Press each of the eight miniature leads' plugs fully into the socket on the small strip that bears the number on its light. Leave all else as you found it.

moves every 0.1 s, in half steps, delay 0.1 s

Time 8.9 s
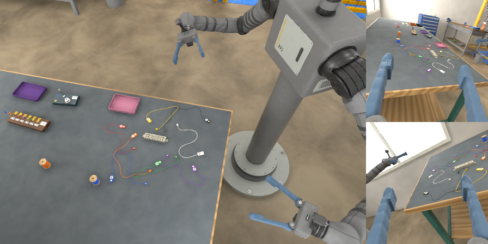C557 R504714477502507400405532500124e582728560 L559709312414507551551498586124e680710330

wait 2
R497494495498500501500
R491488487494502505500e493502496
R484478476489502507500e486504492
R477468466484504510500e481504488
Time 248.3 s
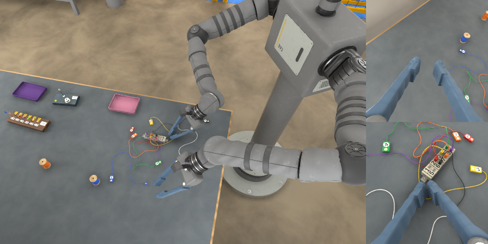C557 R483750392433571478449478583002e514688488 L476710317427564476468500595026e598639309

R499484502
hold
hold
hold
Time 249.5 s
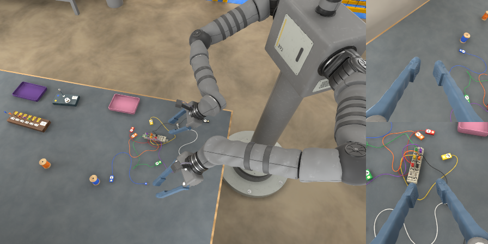C557 R484740399438577514506487599036e518687473 L476710317427564476468500595026e598639309

R510502528490584493500
R510504528487582494500
R512506529487582494500
R512508529487582496500
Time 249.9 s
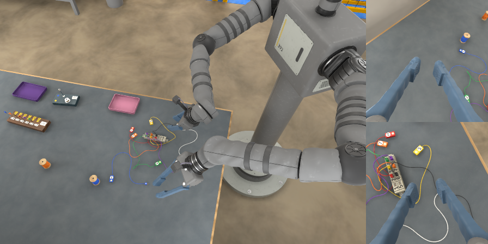C557 R486741404455582536554493584036e521683464 L476710317427564476468500595026e598639309

R513512527487582496500
R513512525486584498500
R514516523485584500500
R513518521487580502500
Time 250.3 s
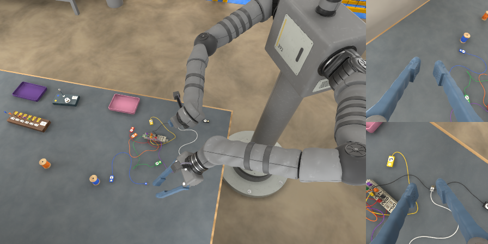C557 R489743409479586546589498545036e521678460 L476710317427564476468500595026e598639309

R510520516489562501500
R508518509493542502500
R505512504496522501500
hold
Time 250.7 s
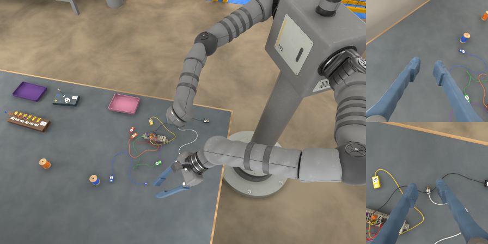C557 R490747411492588546599500516036e522677459 L476710317427564476468500595026e598639309

hold
hold
R499502498488500498477
R499504496474498496500
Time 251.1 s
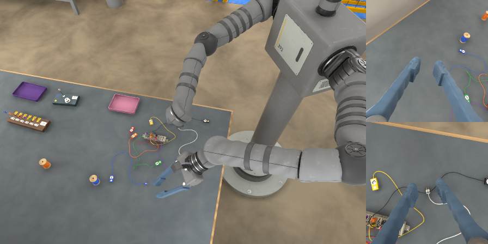C557 R490747411493589545599500515036e521677461 L476710317427564476468500595026e598639309

R500504494461498492500
R502506488452498492500
R503506484449500491500
R501508484446500492500
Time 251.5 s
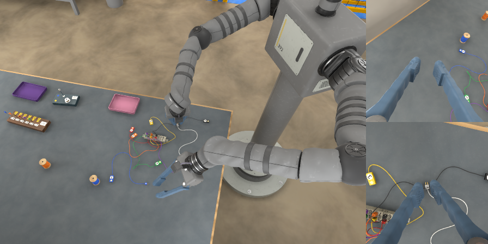C557 R491748409497598519599500516013e515682477 L476710317427564476468500595026e598639309

R500510485450500491500
R500510485454500492500
R500510485464500495500
R500512487472500496500
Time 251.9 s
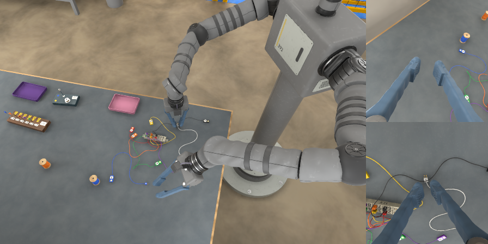C557 R491750406501599490599500516013e514691492 L476710317427564476468500595026e598639309

R501514490484500497500
R500516492
R500512492
R502512494
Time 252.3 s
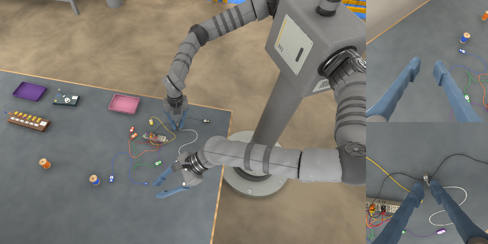C557 R491752405503599483599500516013e516694495 L476710317427564476468500595026e598639309

R501512496
R501510498
R499506502
R499504504
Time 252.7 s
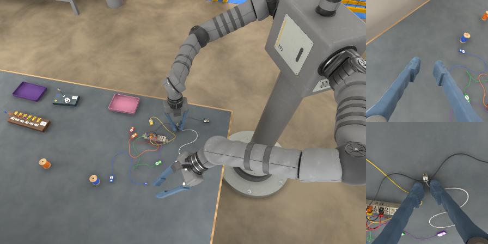C557 R491754404503599483599500516013e516695494 L476710317427564476468500595026e598639309

R500502508
R500502508
R498500512
R497500511
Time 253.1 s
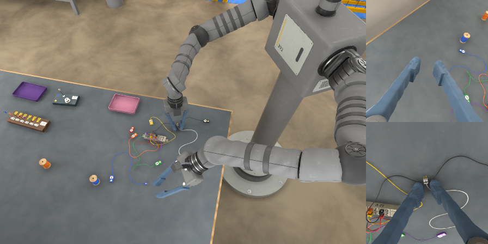C557 R491754406503599483599500516013e516696495 L476710317427564476468500595026e598639309

R497500511
R500502508
R500504506
R501506504500500500500
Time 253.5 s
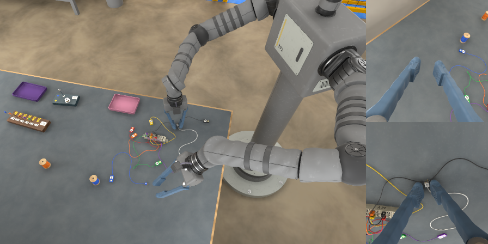C557 R490754407503598483599500516013e516696497 L476710317427564476468500595026e598639309

R501508502
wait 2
R501508502500500500495
hold
R501508502501500498495
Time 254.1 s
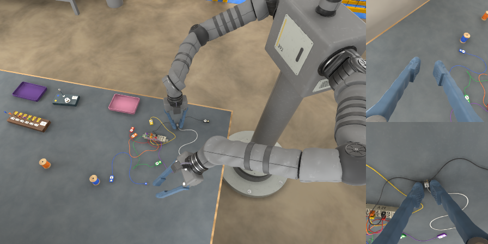C557 R490754407502598482599500516013e516696498 L476710317427564476468500595026e598639309

hold
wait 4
R500500500
R501494498
R504492487500492500500
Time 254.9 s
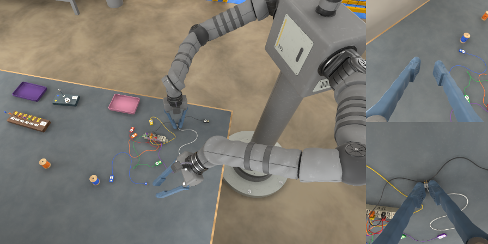C557 R490754407503598483599500516007e516696497 L476710317427564476468500595026e598639309

R506492475500480500500
R507494471500462500500
R505496476499450502500
R505498483499440502500
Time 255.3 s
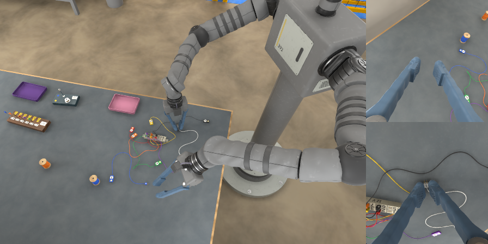C557 R491753403506598484595500531007e516695492 L476710317427564476468500595026e598639309

R505500489500438500500
R505500491500438500500
R504498495500438500500
R502498494500436500500
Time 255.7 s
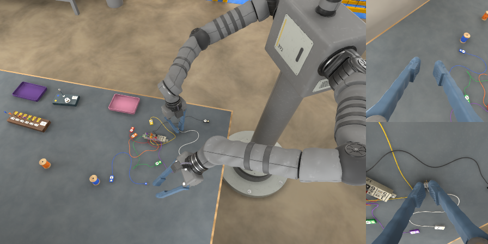C557 R492753401511598487576500565007e517694486 L476710317427564476468500595026e598639309

R502498494500436500500
R502500494499438502500
R504500495499438502500
R504500495500438500500
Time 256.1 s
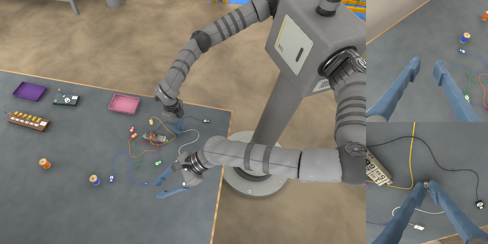C557 R493753400516598492545500590007e518693481 L476710317427564476468500595026e598639309

R501500496500438500500
R501500496500438500500
R501500496500438500500
R501500496500438500500
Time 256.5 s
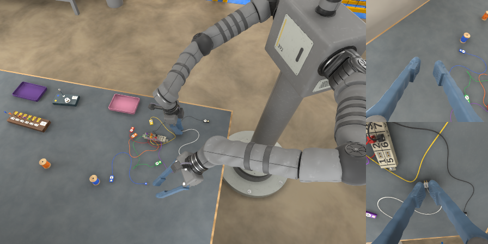C557 R493753400518598499506500600007e519691474 L476710317427564476468500595026e598639309

R501500496499438502500
R501500496499438502500
R501500496499436502500
R501500496502436501500
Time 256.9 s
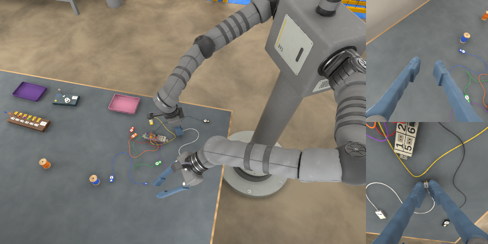C557 R493753399516598505467501594007e521691469 L476710317427564476468500595026e598639309

R502500494502438501500
R504500495500438500500
R504500495500438500500
R504500495500438500500
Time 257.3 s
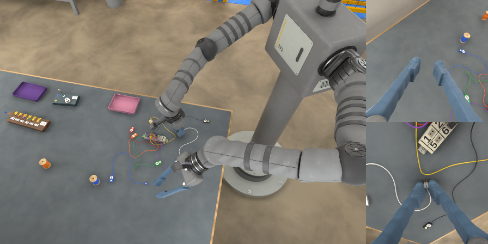C557 R494753398513598512433500574007e523690465 L476710317427564476468500595026e598639309

R504500493500438500500
R504500493500438500500
R504500493500440500500
R504500493499450502500
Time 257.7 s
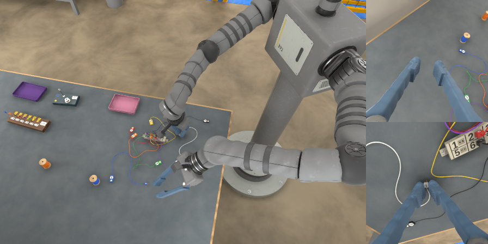C557 R494753397508598516409500542007e525691462 L476710317427564476468500595026e598639309

R504500495500464500500
hold
R501502498
R500502500500498500500
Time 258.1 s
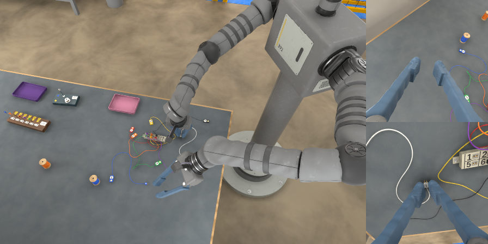C557 R495753396504598517403500523007e526691462 L476710317427564476468500595026e598639309

hold
hold
R500500500500500500519
hold
hold
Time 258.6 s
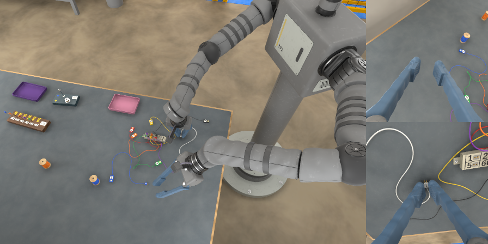C557 R495753396504598517402500522008e526691462 L476710317427564476468500595026e598639309

hold
hold
hold
R500498500498500501500
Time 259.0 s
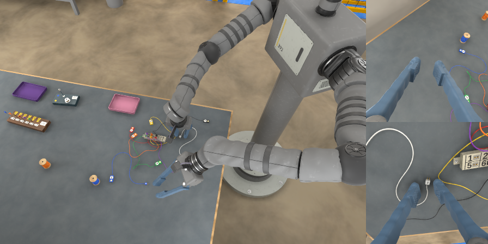C557 R495753396504598517403500522027e526691462 L476710317427564476468500595026e598639309

R501488498491502501500
R499480498480506504497
R497476495464512510500
R496476493445516515500
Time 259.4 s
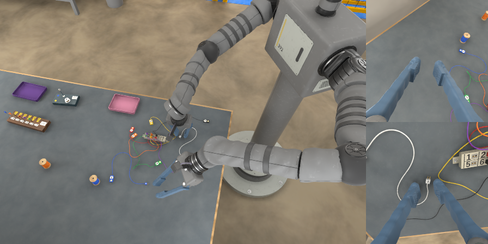C557 R495751395502600509403500524027e523695470 L476710317427564476468500595026e598639309

R496482493436518518500
R496484493433520521500
R496488493434520524500e545600618
R496490493433520528500
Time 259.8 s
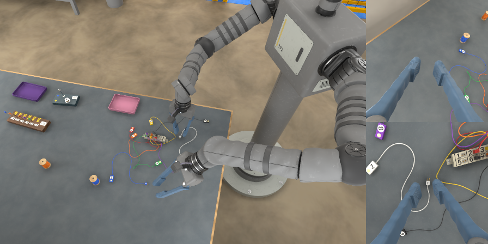C557 R494747394489595471407500536024e525710493 L476710317427564476468500595026e598639309

R496492493434520530500
R495494494434520532500
R495494494435520535500
R497496497439518536500
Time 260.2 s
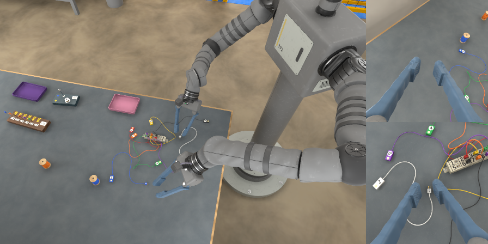C557 R494746393468572439412500547024e540727510 L476710317427564476468500595026e598639309

R499498498451514531500e600564549
R501500498466510523500
R501502498479506514500
hold
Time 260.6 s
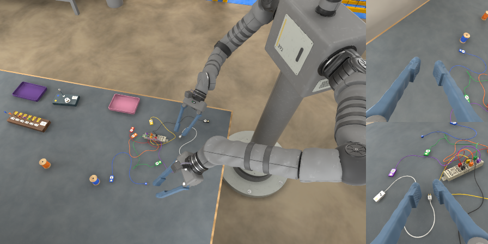C557 R493745392452547426416500554024e554736517 L476710317427564476468500595026e598639309

hold
hold
hold
hold
